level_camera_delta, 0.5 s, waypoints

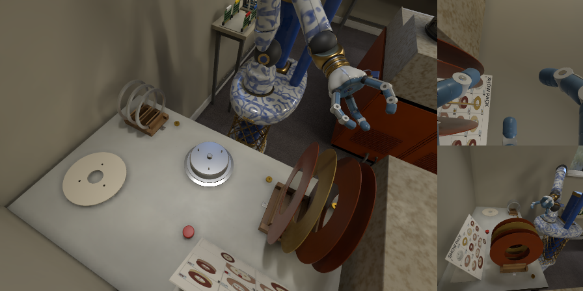R 386 339 328, 26 16 -95, -53 -80 -28, 74, tips 0 -46 147, 39 22 147, -39 22 147. Base. Camera 810, 7 82 56, 100 -8 0

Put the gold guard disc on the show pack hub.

R486521511517459550501t500500500i500500500m500500500
